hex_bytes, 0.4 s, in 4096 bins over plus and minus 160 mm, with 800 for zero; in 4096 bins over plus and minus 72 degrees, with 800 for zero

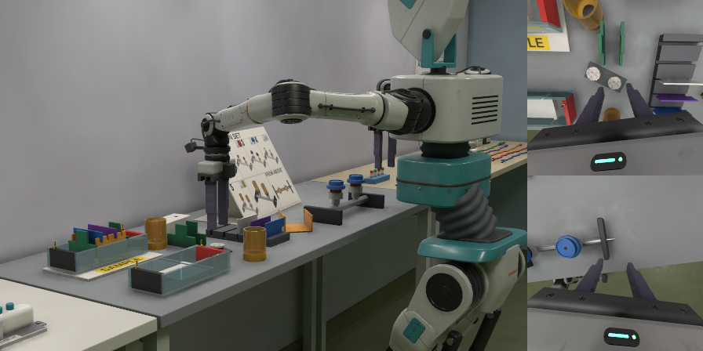R 413 353 2503, 0 100 0, 76 0 65, 56. L -119 423 1902, 0 100 -1, 40 0 92, 53. Base. Camera 1281, 0 15 99, 100 0 0

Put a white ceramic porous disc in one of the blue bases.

8008008008008008009008077F3A2B7FB80B8009C9800800800
